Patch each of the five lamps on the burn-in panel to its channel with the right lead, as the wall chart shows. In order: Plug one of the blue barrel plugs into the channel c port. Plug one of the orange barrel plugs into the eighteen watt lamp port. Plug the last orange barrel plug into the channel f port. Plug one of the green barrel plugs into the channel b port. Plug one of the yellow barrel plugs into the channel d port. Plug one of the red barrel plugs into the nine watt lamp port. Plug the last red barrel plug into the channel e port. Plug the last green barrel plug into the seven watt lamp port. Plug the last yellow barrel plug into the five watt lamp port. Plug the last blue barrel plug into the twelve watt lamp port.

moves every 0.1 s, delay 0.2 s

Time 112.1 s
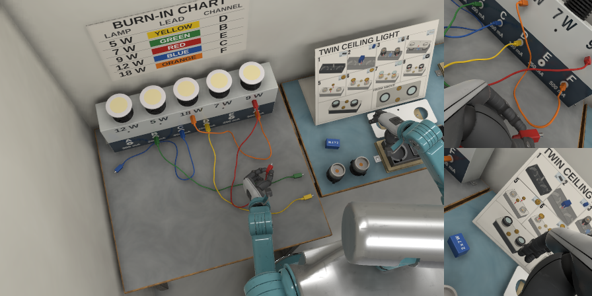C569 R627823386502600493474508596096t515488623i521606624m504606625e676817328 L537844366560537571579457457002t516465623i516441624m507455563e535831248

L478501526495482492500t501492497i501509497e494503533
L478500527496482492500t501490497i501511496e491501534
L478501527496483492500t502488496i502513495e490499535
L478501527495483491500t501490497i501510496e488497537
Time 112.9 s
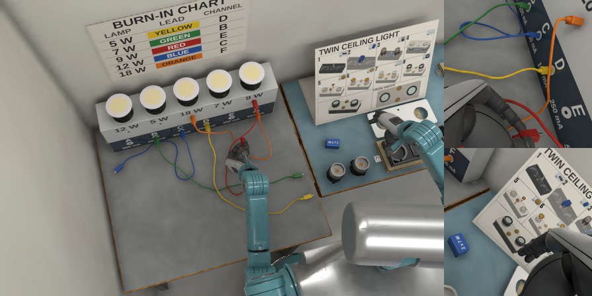C569 R627823386502600493474508596096t515488623i521606624m504606625e676817328 L518846390528537588575434504001t516465623i516441624m507455563e529831277

L491507525498493497500t502478491e489489528
L493506519499497499500e494492519
L496503511
Lt501481493i503519493
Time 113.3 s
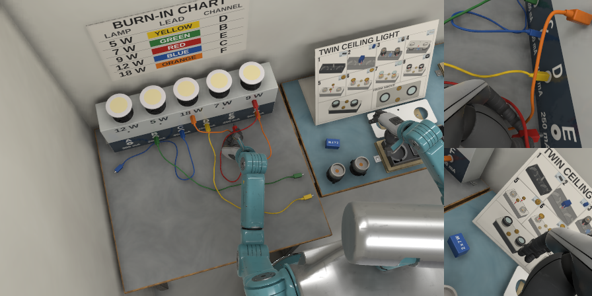C569 R627823386502600493474508596096t515488623i521606624m504606625e676817328 L513849402517540590568429518001t516464623i516441624m507455563e524827292

Lt501489496i502512496
Lt500492498i501509498
Lt501491498
L501499503498499499500
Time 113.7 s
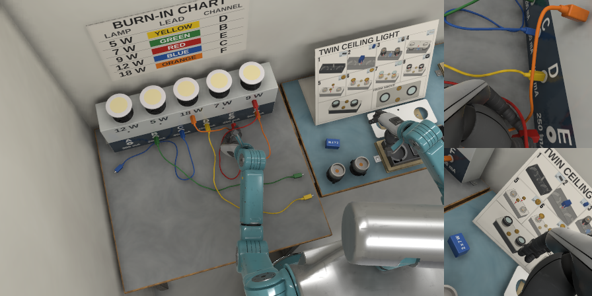C569 R627823386502600493474508596096t515488623i521606624m504606625e676817328 L512849403517540590568429519001t516464623i516441625m507455563e523826294

L501498505495497499500t501490497i502511496e497494513
L500498506e493493512
L498500506e492495508
L498500506e495496506
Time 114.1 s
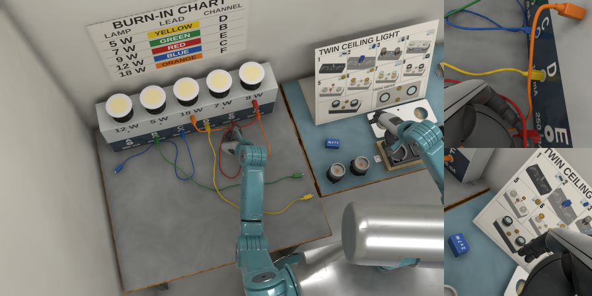C569 R627823386502600493474508596096t515488623i521606624m504606625e676817328 L513849405515544589567430523001t515465624i516441625m507455563e523825297

L498500505
L499500505
L499500505
Lt501487496i502513496
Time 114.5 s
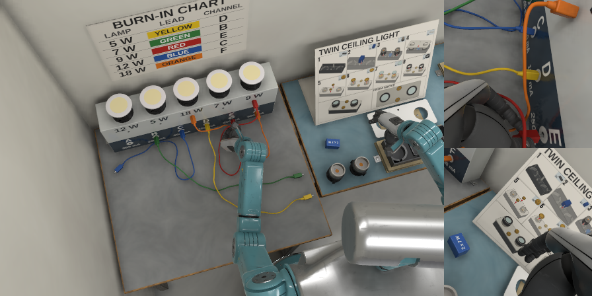C569 R627823386502600493474508596096t515488623i521606624m504606625e676817328 L512849407515544588567430524001t515465624i516441625m507455563e521823300

Lt502484495i503516495
Lt502482493i503518493
Lt503480492i503521491
Lt503478491i503524490
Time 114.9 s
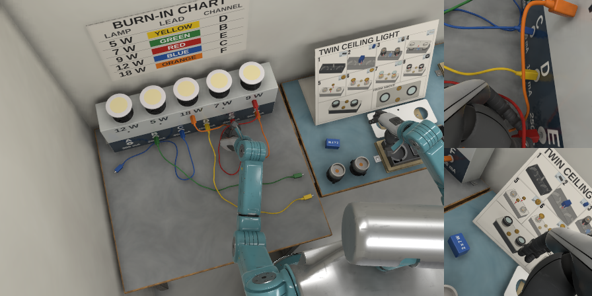C569 R627823386502600493474508596096t515488623i521606624m504606625e676817328 L512849407515544588567430524001t515464624i516441625m507455563e521822300

Lt504476490i505524489
hold
hold
L501498504
